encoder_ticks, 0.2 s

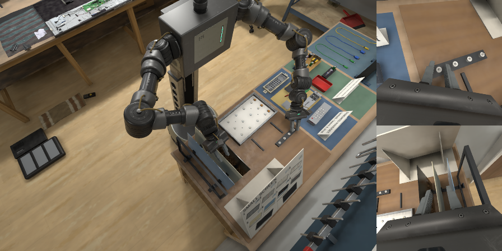R joints 104 49 -112 123 -60 -38 -23, 578 -304 255, 67 1 -75, 1 -100 0, 36. L joints 71 33 -107 70 -17 -10 -88, 709 224 40, 58 -33 -74, -50 -87 0, 25. Torso joints 855. Base. Camera 689 -577 1121, -36 26 -90, 64 77 -3
3229,2609,770,3453,1364,1612,1785,36,2859,2420,827,2845,1857,1936,1048,25,855,0,0,2048

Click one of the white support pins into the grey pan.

3229,2609,770,3452,1365,1613,1784,36,2860,2420,827,2846,1856,1936,1048,0,855,0,0,2048
